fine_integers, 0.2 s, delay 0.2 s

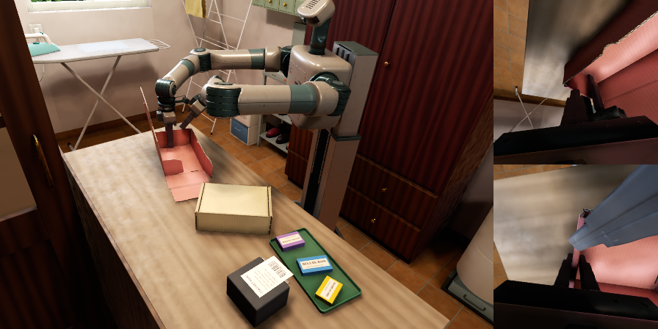R 660 -52 17, 0 0 -100, -16 99 0, 18. L 597 -63 98, 53 -30 -79, 48 87 0, 0. Base. Camera 634 1255 767, -21 -81 -55, -98 21 6
66030,-5197,1742,-2596,31280,12,1838,59669,-6328,9848,6249,24230,-2151,0,0,0,0

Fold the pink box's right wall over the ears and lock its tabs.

66214,-5240,1171,-2562,31309,-24,951,59673,-6180,6918,6362,24502,-2061,31,3,5,-1
